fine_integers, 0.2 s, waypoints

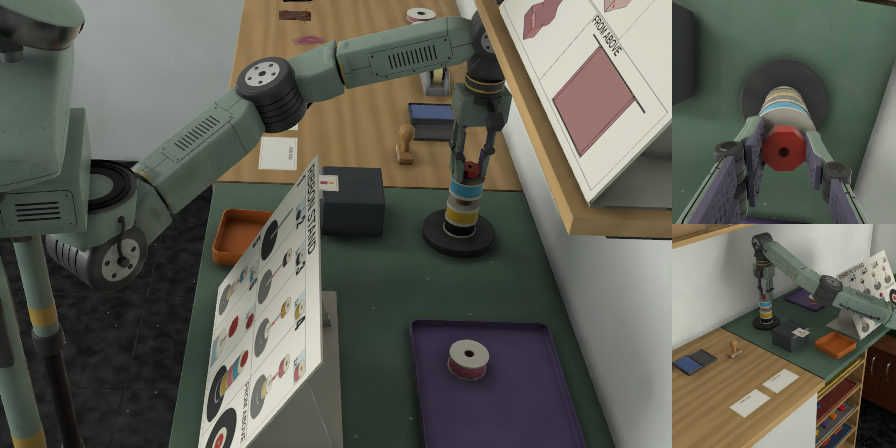R 842 121 152, 0 0 -100, 100 -4 0, 32. Base. Camera 339 -1027 910, 19 79 -59, 98 -20 5
84225,12147,15201,-22608,-21787,4,3202,0,0,0

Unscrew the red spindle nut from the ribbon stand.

84259,12048,15197,-16761,-26550,10,78,6,-1,-1
